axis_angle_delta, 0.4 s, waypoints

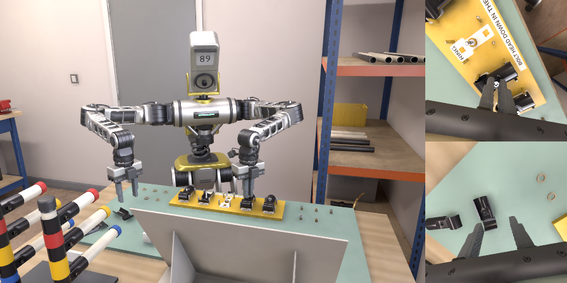R 453 -343 85, 0 0 -100, -60 80 0, 48. L 501 82 69, 0 0 -100, -28 96 0, 9. Base. Camera 1484 -220 582, -94 17 -29, 18 98 -2

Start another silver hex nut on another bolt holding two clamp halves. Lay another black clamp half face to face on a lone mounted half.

right position: 0.8 -2.3 -2.1; rotation: 0.06 -0.01 1.00 2.5
left position: 0.1 0.0 -0.2; rotation: 0.00 0.00 -1.00 46.7; gripper: 1.9
base: 0.0 0.0 0.0
